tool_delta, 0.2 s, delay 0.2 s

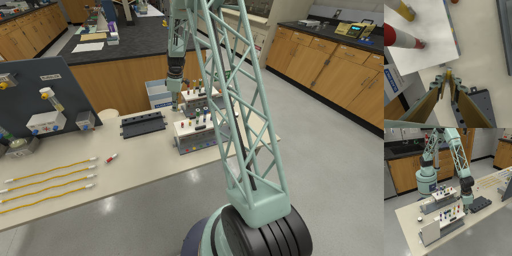R -117 625 817, -8 100 2, -10 1 -99, 13. Base. Camera 682, 0 71 70, 100 0 0

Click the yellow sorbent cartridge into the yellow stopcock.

R512547412497542501487 B500500500
